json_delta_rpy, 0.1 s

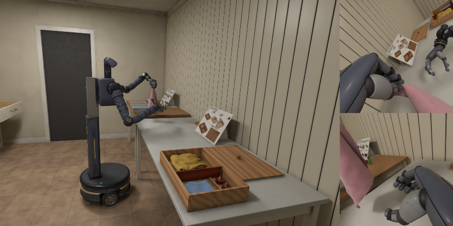R 534 -162 171, 1 83 -55, 95 16 26, 49, tips 15 15 124, 21 79 125, 4 79 125, -12 80 122, -28 82 109. L 576 43 398, 12 -38 -91, -24 88 -40, 0, tips 14 -42 124, 22 -50 126, 2 -48 126, -13 -47 122, -28 -49 109. Base. Camera -378 -2128 605, 47 86 -21, 88 -47 4

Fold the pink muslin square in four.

{"left": {"position": {"x": -2.1, "y": 0.3, "z": 0.0}, "rotation": {"roll": 0.3, "pitch": 0.1, "yaw": -2.9}}}
